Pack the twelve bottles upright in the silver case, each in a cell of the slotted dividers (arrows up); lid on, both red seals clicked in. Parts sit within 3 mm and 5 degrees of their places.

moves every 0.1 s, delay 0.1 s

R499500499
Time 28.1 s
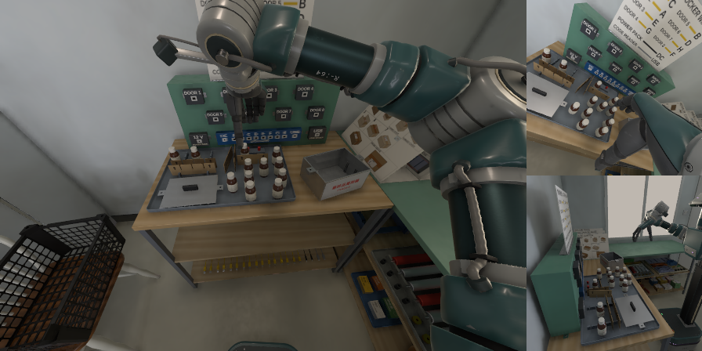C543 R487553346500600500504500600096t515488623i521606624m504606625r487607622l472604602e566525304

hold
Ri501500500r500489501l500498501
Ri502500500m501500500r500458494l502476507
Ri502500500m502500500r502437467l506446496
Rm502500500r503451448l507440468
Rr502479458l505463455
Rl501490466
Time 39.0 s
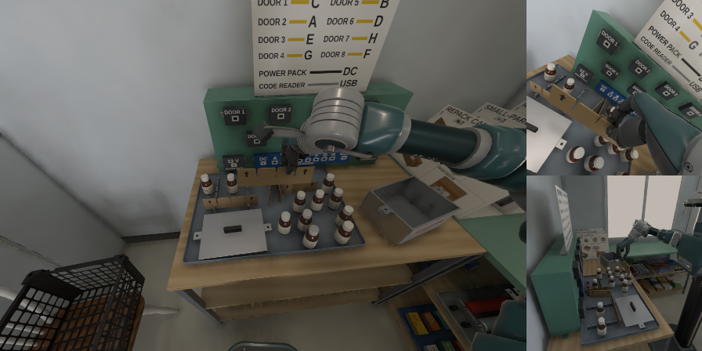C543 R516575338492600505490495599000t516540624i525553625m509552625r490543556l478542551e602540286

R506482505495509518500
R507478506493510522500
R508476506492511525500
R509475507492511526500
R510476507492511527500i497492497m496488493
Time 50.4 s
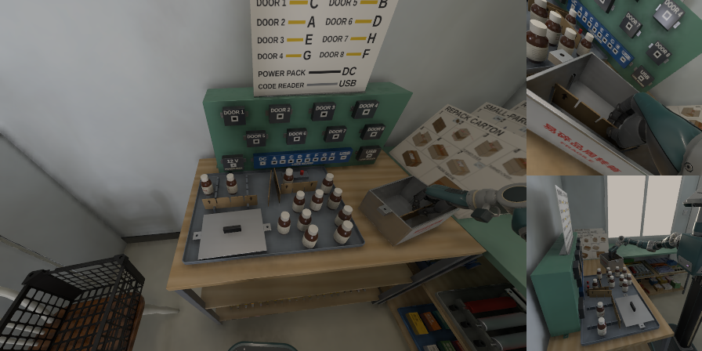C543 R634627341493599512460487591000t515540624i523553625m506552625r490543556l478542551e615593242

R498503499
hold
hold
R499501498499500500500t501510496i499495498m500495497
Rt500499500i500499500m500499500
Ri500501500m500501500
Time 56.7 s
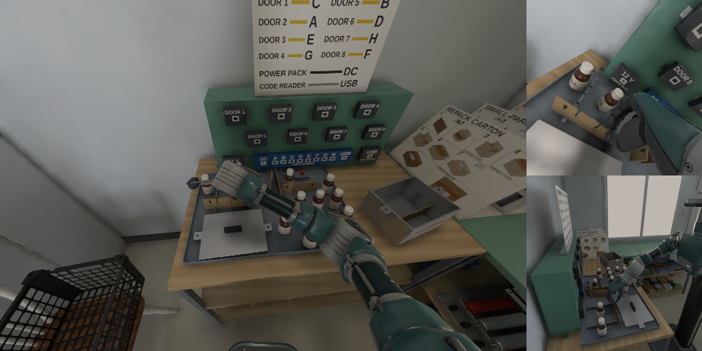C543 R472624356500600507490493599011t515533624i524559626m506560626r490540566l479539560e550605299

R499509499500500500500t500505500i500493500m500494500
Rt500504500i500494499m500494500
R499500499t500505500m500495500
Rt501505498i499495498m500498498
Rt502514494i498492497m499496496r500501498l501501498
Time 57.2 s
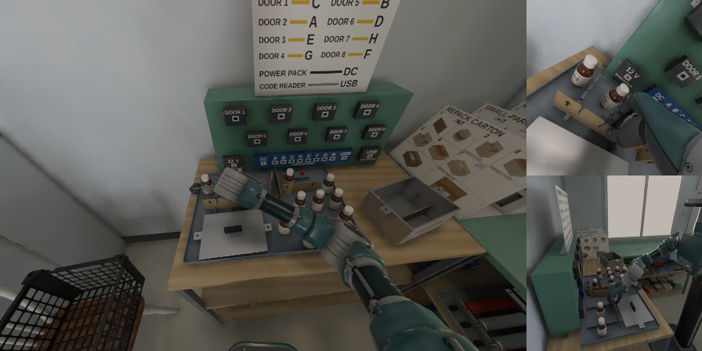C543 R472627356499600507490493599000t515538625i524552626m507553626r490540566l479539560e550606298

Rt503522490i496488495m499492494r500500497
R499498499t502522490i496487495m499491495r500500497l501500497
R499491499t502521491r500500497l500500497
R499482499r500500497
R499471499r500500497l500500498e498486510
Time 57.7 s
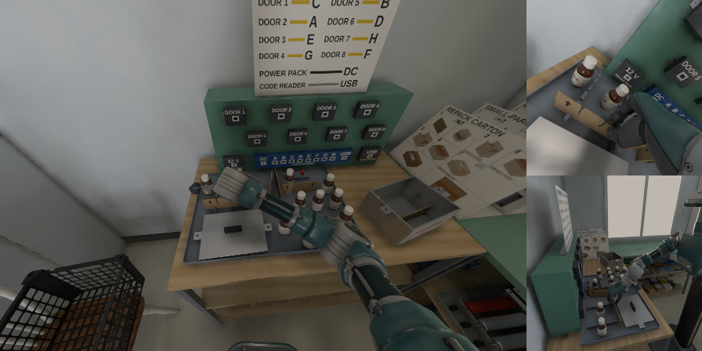C543 R472625356499600507490493599000t515540624i524552626m506553624r490540562l479540556e549605299

R500463499r500500497l501501498e497481513
R501459500e499477514
R505460500r500501497l500501498e507469516
R518464499e524464514
R533471498e535473506
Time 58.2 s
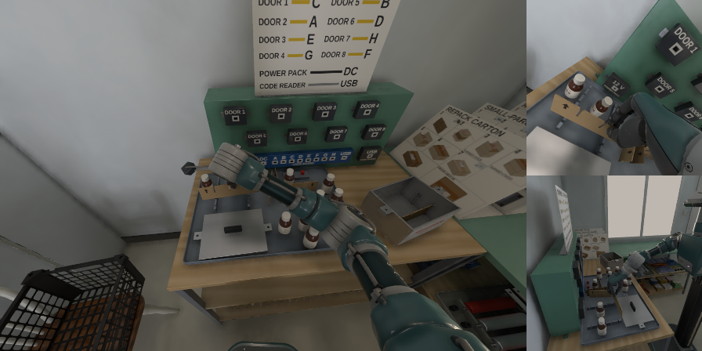C543 R475605356499600507490493599000t515540624i524551626m506553624r490541558l479541553e553590307

R545479498499499500500r500501499l500501498
R551486497
R554492497
R554495497500500500500t503521491r499501499
R553498498
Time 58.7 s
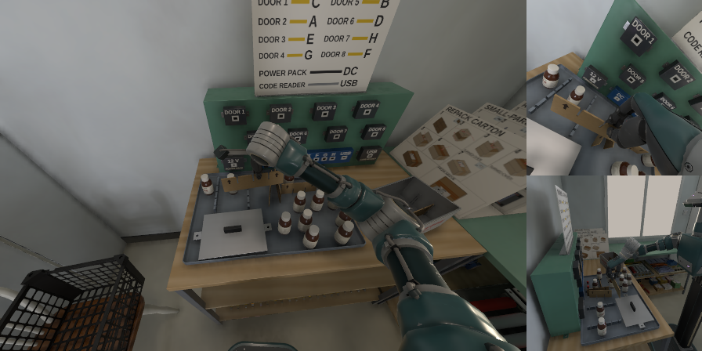C543 R501597355499600507489493599000t515540624i524551626m506553624r490542556l478542551e576588300

R553499497e545498473
R554499497500499500500e544495470
R554500497
R553500497e535500467
R553500498e532499466
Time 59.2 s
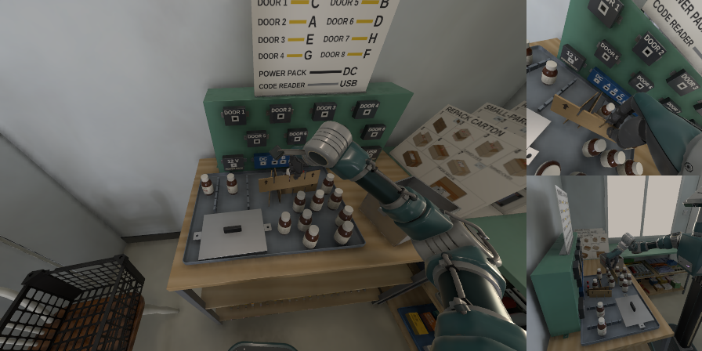C543 R530597354499600507488493599000t515540624i524551626m506553624r490542556l478542551e598587283

R554500498
R554499497
R554499497
R554499497500499500500
R554499497
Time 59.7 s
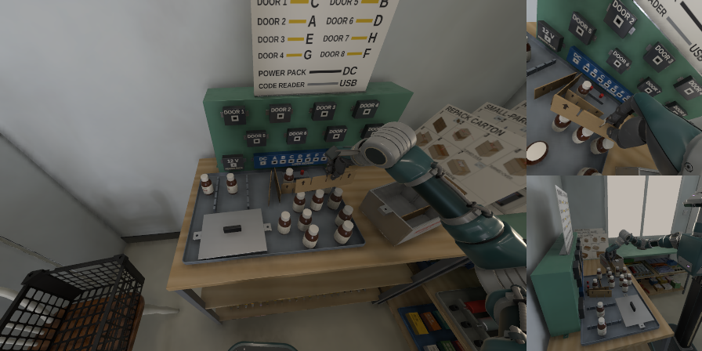C543 R560596353499600507488493599000t515540624i524551626m506553624r490542556l478542551e613582264

R553499497
R553500498
R554500498
R554499497
R554499497m499492496r500501500
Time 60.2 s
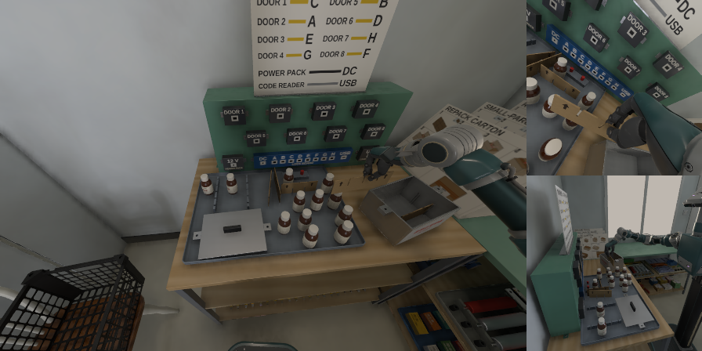C543 R590597353499600507487493599000t515540624i524551626m506553624r490542556l478542551e620574250

R553499497500499500500
R553499497
R550499497
R544499497501500499500
R532499497
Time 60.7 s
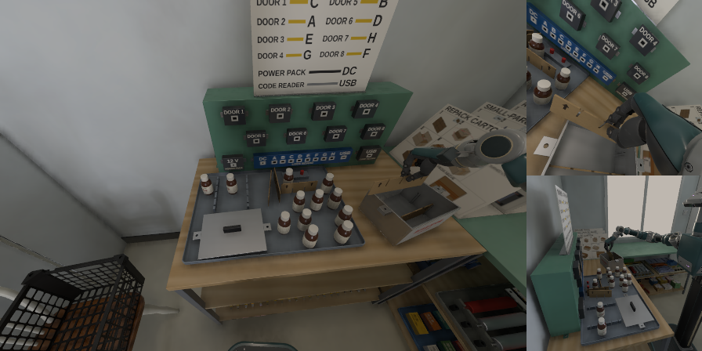C543 R616597352498600506486493599000t515540624i524551626m506553625r490543556l478542551e621571245

R520499498
R509499499
R503499499
hold
hold
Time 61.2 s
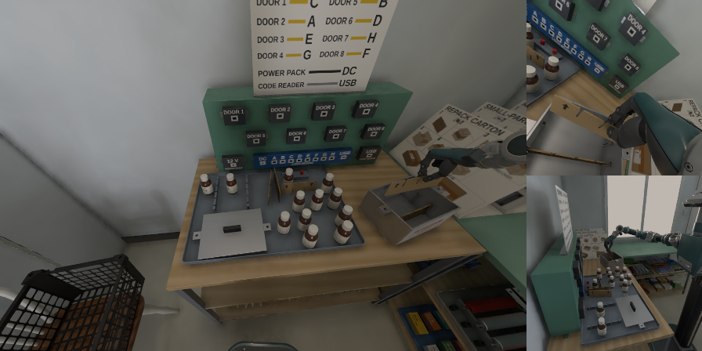C543 R627597351499600507486493599000t515540624i524551626m506553625r490543556l478542551e621570245

hold
Ri496487494
hold
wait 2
R498505499501503501500
R497510500503506502500
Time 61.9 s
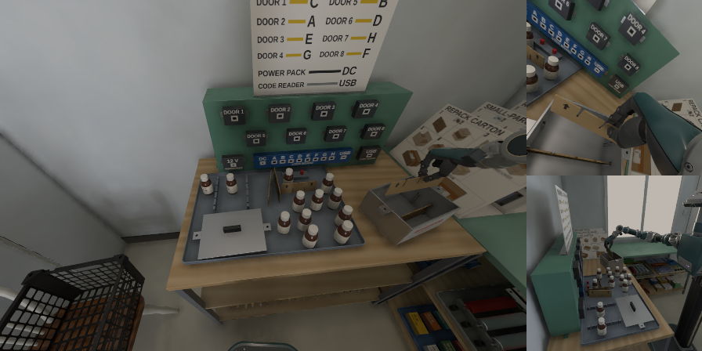C543 R627598351499600508488492599000t514540624i522552626m506553625r490543556l478542551e622570245

R497513500503505502500
R498514499
R498513500500495500500
R498510501500489500500
R498509501500487500500e497507509
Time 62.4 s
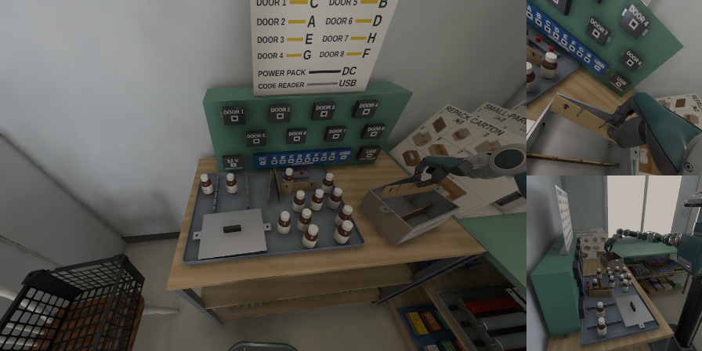C543 R626605352496599510484490598000t514540624i522552626m506553625r490543556l478542551e621572244

R499509501500488500500
R499511500500492500500
R499513499500496500500
R499509499
R499504499
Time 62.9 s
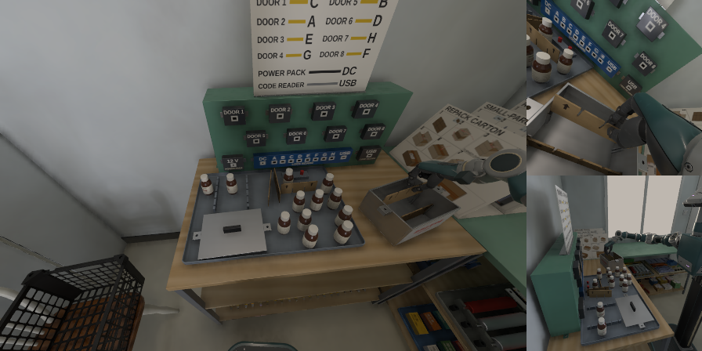C543 R626611353495599509472490595000t514540624i522552626m506553625r490543556l478542551e620575246

hold
hold
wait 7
R498500498501500500500
hold
R499500498501500500500
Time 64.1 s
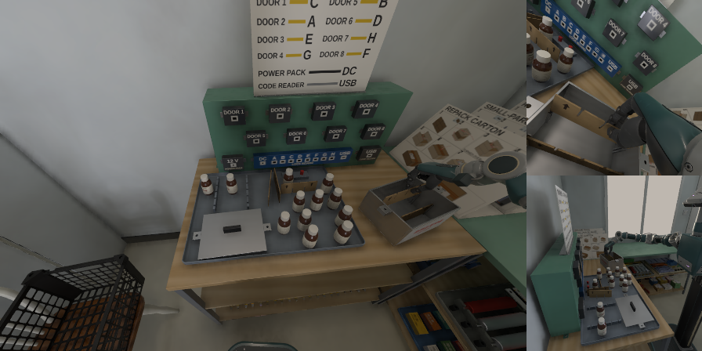C543 R626612352495599510472489595000t514540624i522552626m506553625r490543556l478542551e621575245

R499502499
R499504499
R498505499
R498505499
R499504499
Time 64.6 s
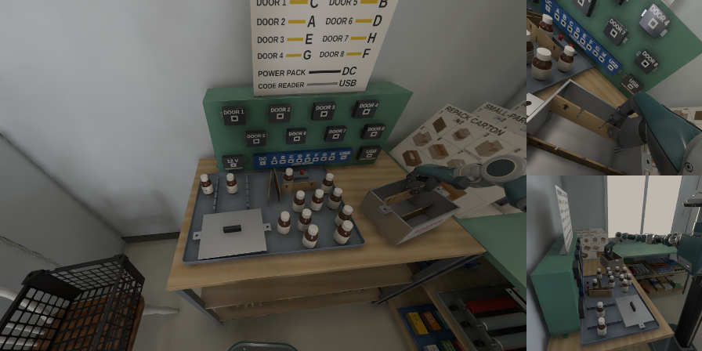C543 R626614352495599510472489595000t514540624i522552626m506553625r490543556l478542551e620575245

R499504499
R499505499
R499505498
R499504498
R499504499
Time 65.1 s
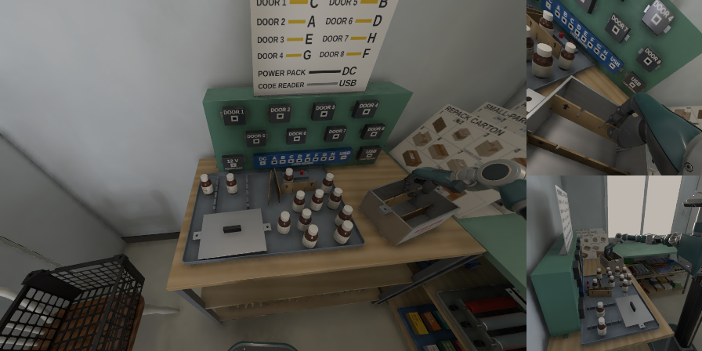C543 R626617352495599510472489595000t514540624i522552626m506553625r490543556l478542551e620576245

R499504499
R499504499
R499504499
R498505499
R498505499
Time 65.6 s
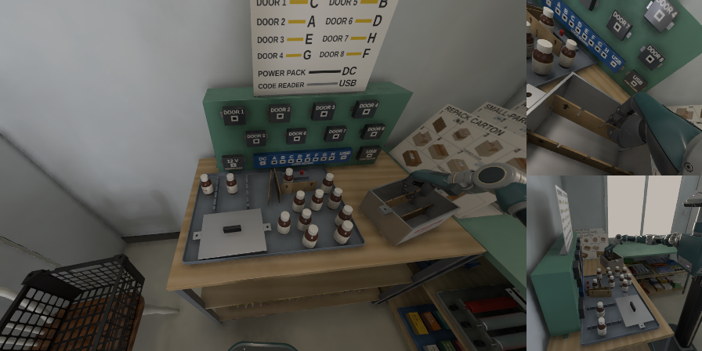C543 R626620353495599510472489595000t514540624i522552626m506553625r490543556l478542551e620577245

R499504499
R499504498
R499504498
R499504499
R499505499
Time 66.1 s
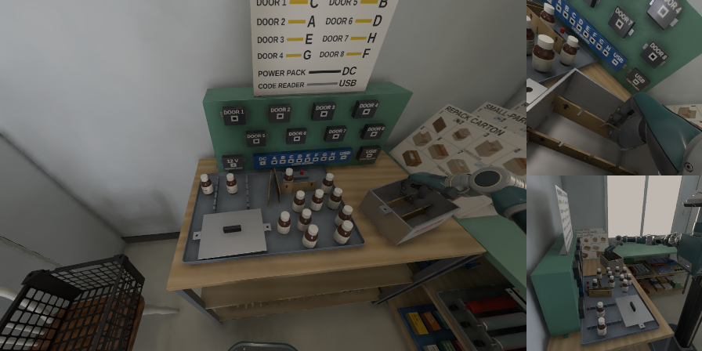C543 R626623352495599510472489595000t514540624i522552626m506553625r490543556l478542551e620578245

R499505499
R499504499
R499504499
R498505499
R498505499
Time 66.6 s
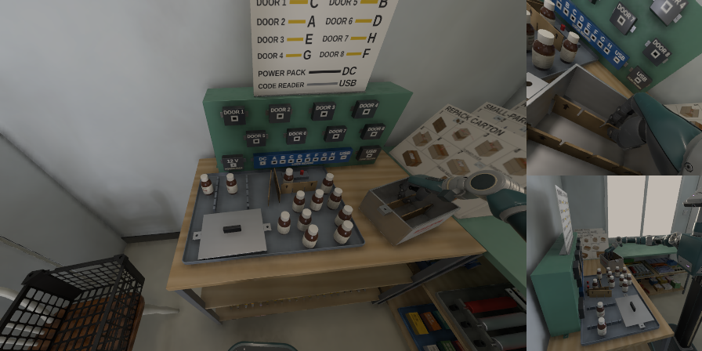C543 R626626353495599510472489595000t514540624i522552626m506553625r490543556l478542551e619580245

R499504498t503521491i499488495m500492497
R499504498
R499502499
hold
Ri496490496m499492496
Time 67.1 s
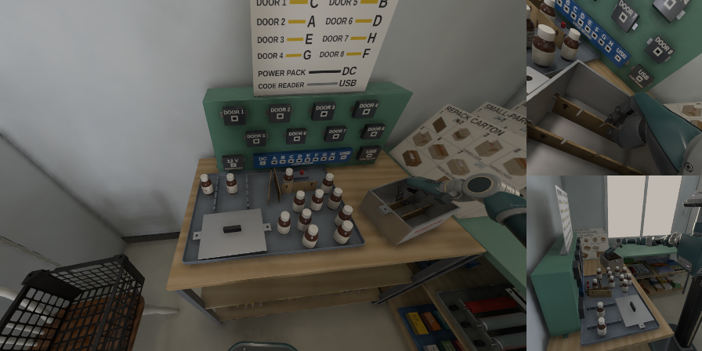C543 R626628353495599510472489595000t514540624i524552626m506554625r490543556l478542551e619580245

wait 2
R499500499t501511496i498494498m499496498
Rt501500500i501500500m500499500
Rt500499500i501501500m500501500
Rt500499500i500501500m500501500
Rt500498500i500502500m500502500
Rt500498500i500503500m500503500
Rt500494500i500508499m500506500r500498503l500499503
Rt500496500i499506499r500497504
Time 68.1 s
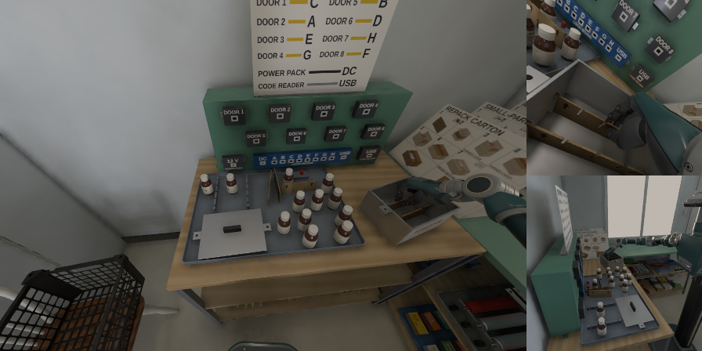C543 R626628352495599510472489595005t514536624i525555626m506557626r490543556l478542551e619580245

Rm500503500r500498506l501498506
Rl500499503
hold
Rr500500502l500500502
R499494499r500500502
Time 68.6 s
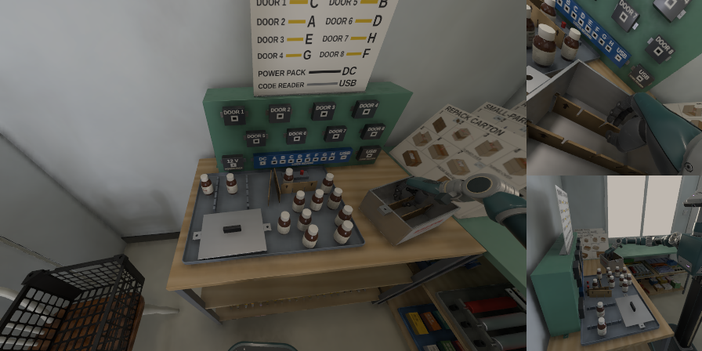C543 R626628352495599510472489595013t515533624i524561625m506561626r490540563l478540556e619580245

R498486499r500500502
R495475500r500500502l501500501
R489465501500502499500l501500501
R478462504500503499500
R465467507499503500500l500500501
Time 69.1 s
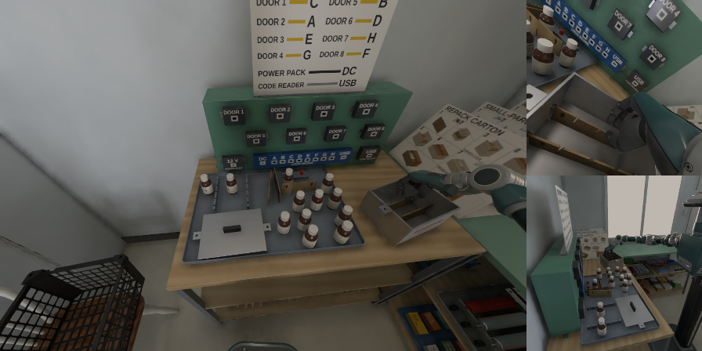C543 R623616353496599510474489596013t515533624i524561625m506561626r490540566l479540559e620576245

R455476511499502500500
R450484512500502499500
R448491512500503499500
R447495512499503500500
R446498512e490511522
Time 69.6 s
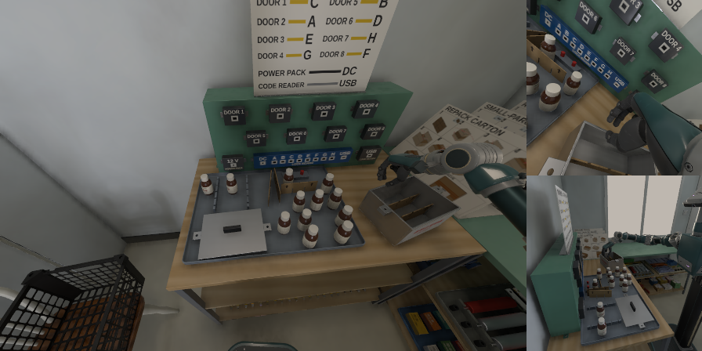C543 R598607359497600509479490597013t515533624i524561625m506561626r490540566l478540559e618579254

R447500512500502500500
R447500512500502500500
R446500512500502500500
R446499512499502499500
R447500511499502499500
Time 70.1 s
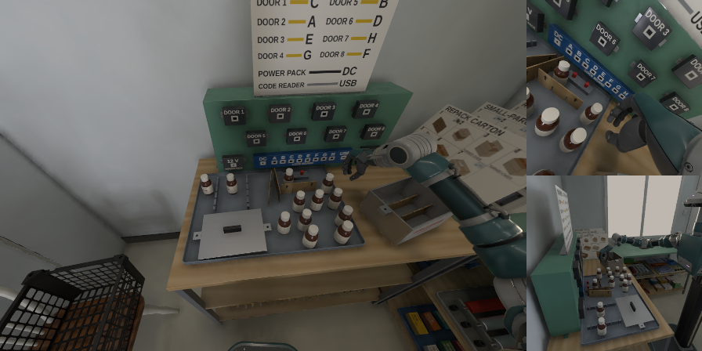C543 R570607366498600508482491598013t515533624i524561625m506561626r490540566l478540559e609586269

R447500512500502500500
R447501512500502500500
R450505511500502499500
R455512509500502499500
R467515506500502500500
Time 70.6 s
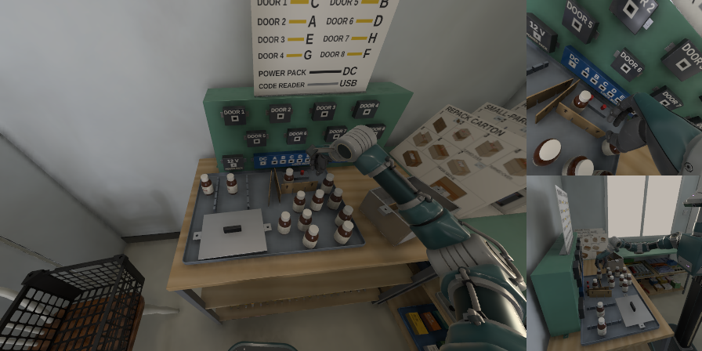C543 R543608373499600507486493599013t515533624i524561625m506561626r490540566l478540559e594592285

R482514503
R494511500500501500500
R498506499
R498503499
hold
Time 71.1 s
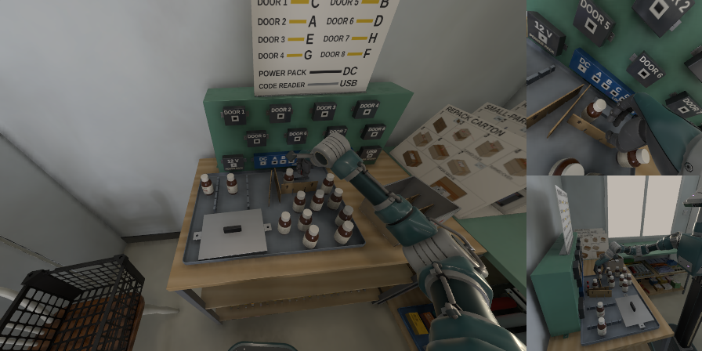C543 R536614374499600507488493599013t515533624i524561625m506561626r490540566l478540559e591595286

hold
R499499499
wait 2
R499505500
R498512501
R498517501
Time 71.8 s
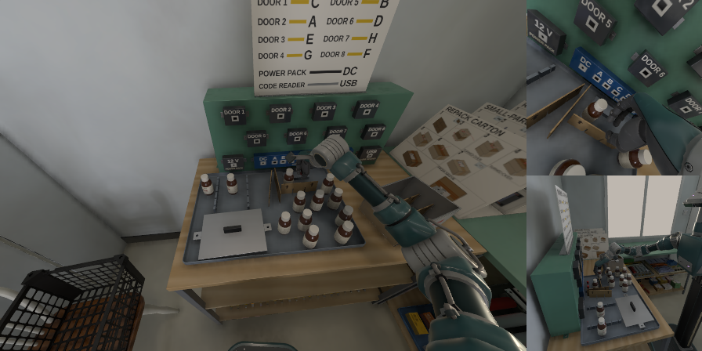C543 R536617375499600507488493599013t515533624i524561625m506561626r490540566l478540559e590596286

R498518501500499499500e500504497
R499519500e500504497
R500517500t500502500i500498500m500497499e500505496
R499515499t500504500i500496500m500494499
R499511499i500496500m500495500
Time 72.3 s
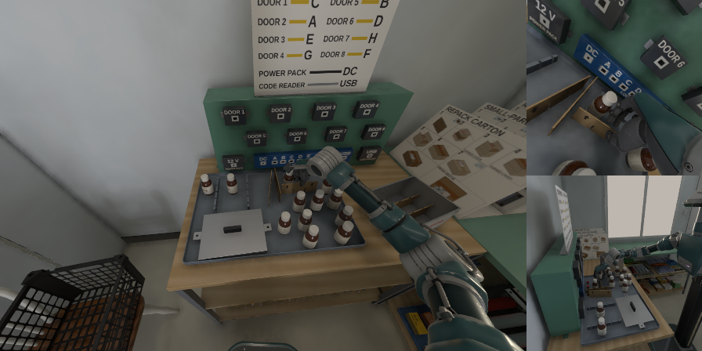C543 R535627376500600507487493599009t515534624i524559625m506558625r490540566l478540559e590599284

R499507499t500504500i500495500m500496500
Rt500503500i500495500m500496500
R499499499t500503500i500495500m500495500
Rt500501500m500498500
Rt501508497i498497498m499498498r500500499l501500499
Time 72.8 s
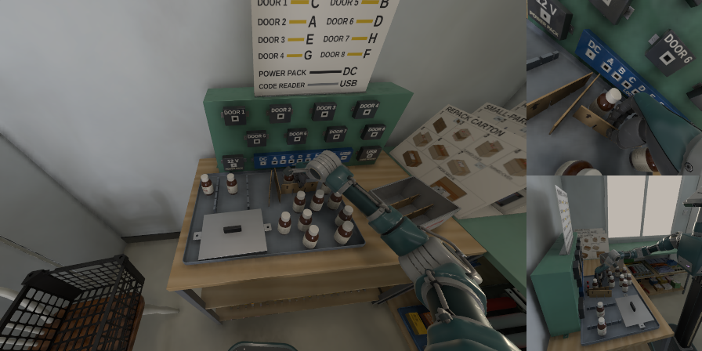C543 R536629376500600507487493599001t515537625i525553626m507553626r490540566l478540559e590599284

Rt502517493i497494497m499494496r500500497l501500498
R499498499t503522491i497491496m499491495l501500497
R499491499t503520492i498490496r500500497
R499482499m499490495r500500497l500500498
R499478499500503500500l500500498
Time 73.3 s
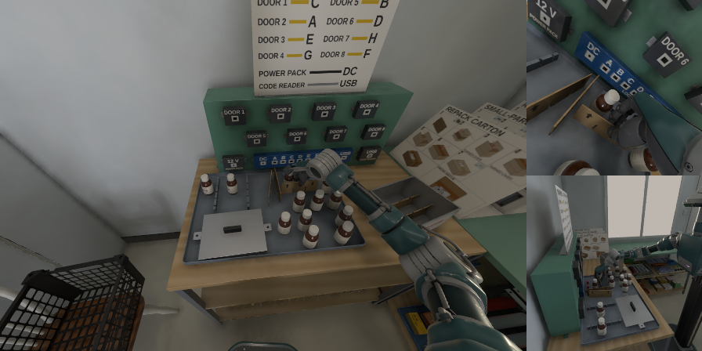C543 R536625375499600507487493599000t515540623i523553625m505553625r490540562l479540556e590598284

R499476499500505500500r500500497l500500498
R498468500500508500500
R500462499500511500500r500501497l500501498
R505461496500512500500
R513465492500513499500
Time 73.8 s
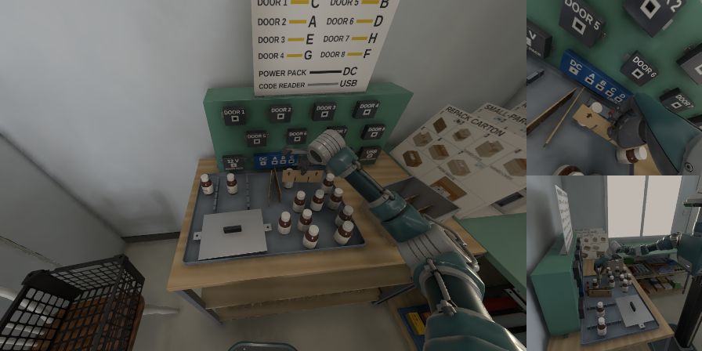C543 R537608375500600507504493600000t515540623i524553625m505553625r490541558l478541553e588593289

R526472487500516499500t502519492r500501498l500501498
R537478482500518500500e519489490
R544485478500518500500
R547490477500517499500r500502499
R547494477499516499500
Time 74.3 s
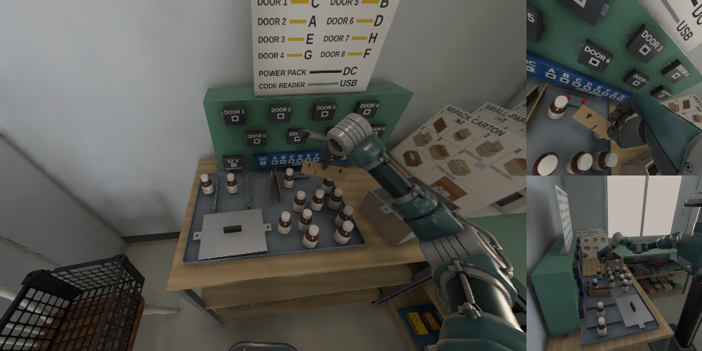C543 R557597366503600507535492593000t514540623i524553625m505553625r490542556l478542551e598588283

R547497477499516500500
R548498476500515500500
R548499476500515499500
R548499476500515499500e523489469
R548500476499515500500
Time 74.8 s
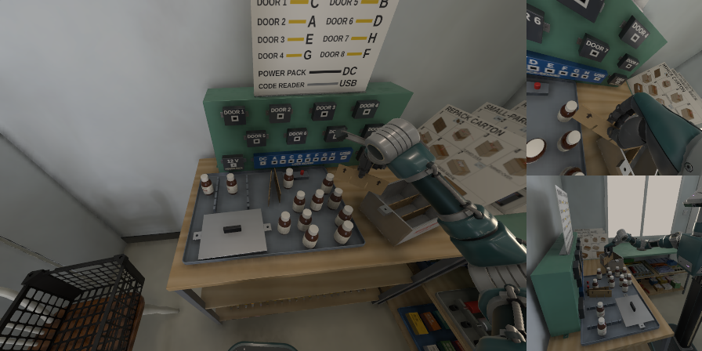C543 R584597353504600506560493579000t514540623i524553625m505553625r490543556l478542551e610584267

R548499476500515500500
R546499477500515499500
R541499480500513499500
R534499483500511500500
R523499488499508500500
